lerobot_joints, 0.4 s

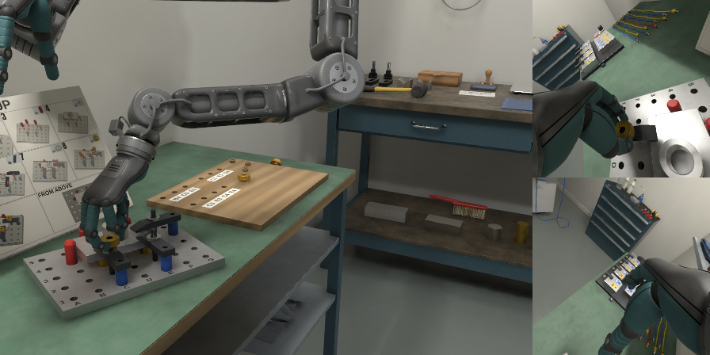R joints 47 7 -38 89 12 -93 37, 634 -48 370, 0 0 -100, 100 0 0, 96, tips 15 -12 123, 21 106 124, 4 106 125, -13 107 122. L joints 21 10 -57 87 -3 -63 44, 479 -41 85, 0 1 -100, -96 28 1, 25, tips 16 -27 124, 24 -67 125, 6 -66 125, -10 -41 58. Torso joints 552. Base. Camera 1221 390 471, -92 -21 -32, -22 97 1
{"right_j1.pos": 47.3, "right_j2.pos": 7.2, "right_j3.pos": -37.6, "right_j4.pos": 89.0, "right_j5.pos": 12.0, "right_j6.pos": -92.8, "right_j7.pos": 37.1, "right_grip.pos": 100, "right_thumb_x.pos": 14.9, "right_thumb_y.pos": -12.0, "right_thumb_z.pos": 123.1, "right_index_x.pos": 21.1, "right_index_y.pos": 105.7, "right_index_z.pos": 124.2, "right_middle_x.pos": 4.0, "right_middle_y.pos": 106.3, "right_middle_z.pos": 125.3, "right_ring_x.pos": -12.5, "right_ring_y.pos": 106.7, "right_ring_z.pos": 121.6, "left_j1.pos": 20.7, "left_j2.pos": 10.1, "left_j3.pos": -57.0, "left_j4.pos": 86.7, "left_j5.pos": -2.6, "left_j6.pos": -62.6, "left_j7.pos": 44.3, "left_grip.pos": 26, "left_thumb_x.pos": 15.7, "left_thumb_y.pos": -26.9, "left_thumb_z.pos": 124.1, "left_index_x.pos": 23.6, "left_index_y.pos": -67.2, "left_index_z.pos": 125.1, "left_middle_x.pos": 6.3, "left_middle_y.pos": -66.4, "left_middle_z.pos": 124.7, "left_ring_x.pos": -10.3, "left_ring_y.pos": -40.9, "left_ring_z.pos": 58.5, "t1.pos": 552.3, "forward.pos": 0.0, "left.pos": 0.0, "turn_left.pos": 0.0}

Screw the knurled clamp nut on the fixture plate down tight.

{"right_j1.pos": 47.4, "right_j2.pos": 7.2, "right_j3.pos": -37.6, "right_j4.pos": 89.0, "right_j5.pos": 12.0, "right_j6.pos": -93.0, "right_j7.pos": 37.1, "right_grip.pos": 100, "right_thumb_x.pos": 14.9, "right_thumb_y.pos": -12.0, "right_thumb_z.pos": 123.1, "right_index_x.pos": 21.1, "right_index_y.pos": 105.6, "right_index_z.pos": 124.3, "right_middle_x.pos": 3.9, "right_middle_y.pos": 106.3, "right_middle_z.pos": 125.3, "right_ring_x.pos": -12.6, "right_ring_y.pos": 106.7, "right_ring_z.pos": 121.6, "left_j1.pos": 35.5, "left_j2.pos": 19.4, "left_j3.pos": -67.7, "left_j4.pos": 81.6, "left_j5.pos": 44.7, "left_j6.pos": -45.6, "left_j7.pos": -7.3, "left_grip.pos": 10, "left_thumb_x.pos": 15.9, "left_thumb_y.pos": -40.4, "left_thumb_z.pos": 120.4, "left_index_x.pos": 22.6, "left_index_y.pos": -60.1, "left_index_z.pos": 123.1, "left_middle_x.pos": 6.3, "left_middle_y.pos": -60.9, "left_middle_z.pos": 122.6, "left_ring_x.pos": -10.3, "left_ring_y.pos": -42.5, "left_ring_z.pos": 55.8, "t1.pos": 551.6, "forward.pos": -0.1, "left.pos": 0.0, "turn_left.pos": 0.0}
